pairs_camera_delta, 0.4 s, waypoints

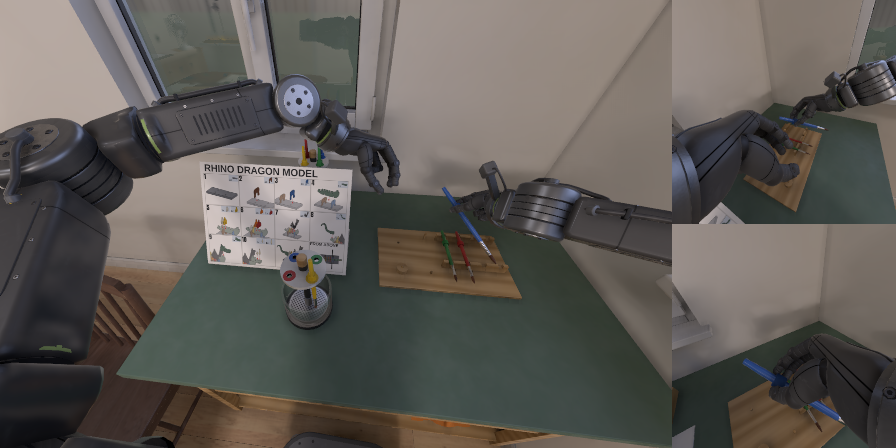R 270 -38 525, -46 14 88, 80 -36 48, 14, tips 12 25 105, 21 51 106, 5 52 105, -8 35 50, -18 34 46. L 90 -72 432, 41 88 24, -76 48 -44, 20, tips 12 -23 105, 19 -55 105, 5 -56 105, -8 -34 55, -18 -33 50. Base. Camera 1395, 0 -72 -69

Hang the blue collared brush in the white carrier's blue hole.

R: position x=-40 y=-14 z=-50 rotation rx=+7.1 ry=-7.6 rz=-6.3 grip=-14 thumb thumb_x=+1 thumb_y=+6 thumb_z=-1 index index_x=-1 index_y=-4 index_z=-1 middle middle_x=+0 middle_y=-2 middle_z=+0 ring ring_x=+0 ring_y=+0 ring_z=+0 little little_x=+0 little_y=+0 little_z=+0 | L: position x=+75 y=-39 z=+40 rotation rx=-13.3 ry=+3.4 rz=-11.0 grip=+1 index index_x=+0 index_y=+0 index_z=+0 middle middle_x=+0 middle_y=+1 middle_z=+0 ring ring_x=+0 ring_y=+0 ring_z=+0 little little_x=+0 little_y=+0 little_z=+0 | base forward=+0 left=+0 turn_left=+0.0
